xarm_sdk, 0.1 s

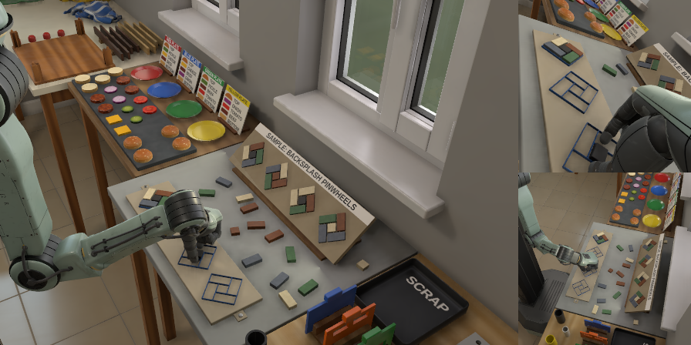R 411 -53 32, -4 2 -100, 70 71 -1, 15, tips 19 32 149, 21 80 150, 8 52 89, -13 48 79. Base. Camera 51 -879 930, 44 67 -60, 84 -53 1
arm.set_servo_cartesian([411.0, -52.5, 31.8, -179.3, -2.2, 135.2])
arm.set_gripper_position(110)
arm.move_thumb(19.1, 32.3, 148.5)
arm.move_index(20.6, 80.3, 149.8)
arm.move_middle(7.9, 52.1, 89.1)
arm.move_ring(-13.2, 48.3, 79.2)
base.move(0.0, 0.0, 0.0)

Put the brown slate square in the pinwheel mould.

arm.set_servo_cartesian([418.3, -50.6, 48.8, -179.3, -2.2, 136.7])
arm.move_thumb(19.3, 32.7, 148.6)
arm.move_index(19.7, 79.9, 149.7)
arm.move_middle(8.0, 52.4, 89.0)
arm.move_ring(-13.2, 48.3, 79.3)
